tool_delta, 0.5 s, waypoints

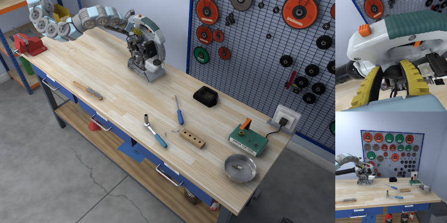R -192 872 1481, 51 71 49, 69 0 -72, 45. Base. Camera 1150, -1 73 68, 100 1 0

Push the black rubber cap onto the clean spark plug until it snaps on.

R499500478500500500520
